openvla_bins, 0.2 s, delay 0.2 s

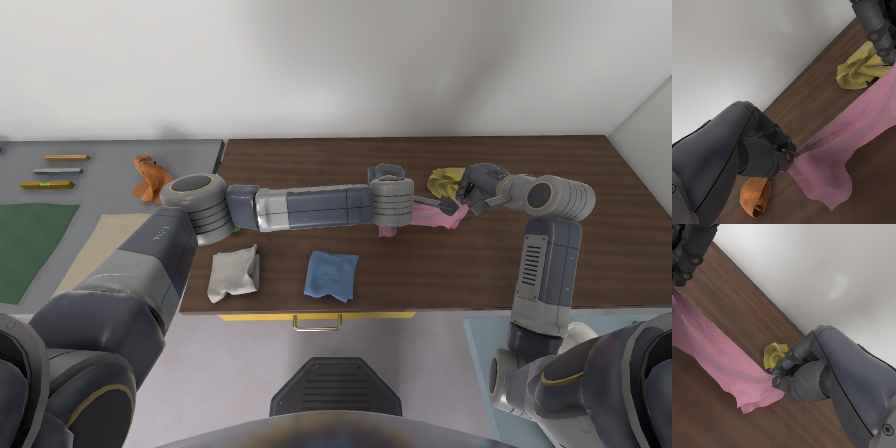R 306 -64 660, 0 36 93, -21 -91 35, 0, tips 15 40 125, 22 51 126, 4 48 126, -12 47 122, -28 49 109. L 122 -63 659, 0 36 93, -18 92 -35, 0, tips 13 -42 124, 22 -51 126, 1 -51 126, -13 -47 122, -27 -49 109. Base. Head 0 57. Camera 1469, 0 -54 -84

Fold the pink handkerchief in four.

129 125 128 129 129 127 0 128 128 128 128 128 128 128 128 128 128 128 128 128 128 128 128 125 128 129 128 128 0 128 128 128 128 128 128 128 128 128 128 128 128 128 128 128 128 128 128 128 128
